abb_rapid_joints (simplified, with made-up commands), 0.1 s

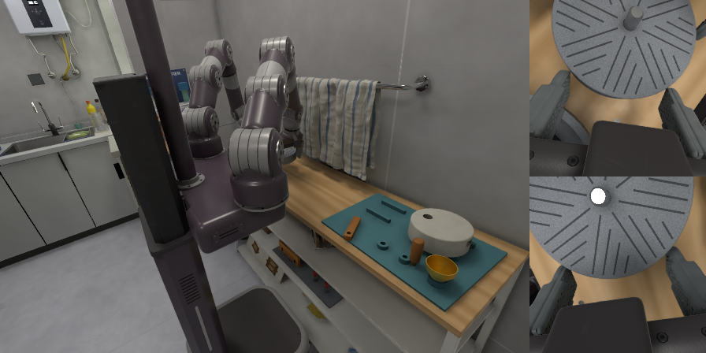R joints -43 53 -5 95 -154 -25 118, 408 192 98, 5 30 -95, 99 -14 0, 93. L joints 44 39 11 114 -123 -43 25, 383 319 100, 29 -51 -81, -87 -50 1, 93. Torso joints 668. Base. Camera -170 -643 529, 43 78 -45, 85 -52 -11
T_ROB_R: MoveAbsJ [-43.1,53.0,-5.1,94.9,-153.9,-25.2,118.5], v10, fine, tool0;
T_ROB_R: g_MoveTo 93.2;
T_ROB_L: MoveAbsJ [43.5,38.9,10.8,113.6,-123.0,-42.8,25.0], v10, fine, tool0;
T_ROB_L: g_MoveTo 92.6;
Set_torso [667.7];
Set_base [0.0,0.0,0.0];

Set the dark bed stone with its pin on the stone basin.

T_ROB_R: MoveAbsJ [-43.2,53.0,-5.2,94.1,-149.7,-25.8,113.3], v400, fine, tool0;
T_ROB_R: g_MoveTo 88.6;
T_ROB_L: MoveAbsJ [42.8,39.3,11.3,113.6,-122.5,-44.0,23.2], v300, fine, tool0;
T_ROB_L: g_MoveTo 89.4;
Set_base [-1.0,52.2,0.0];
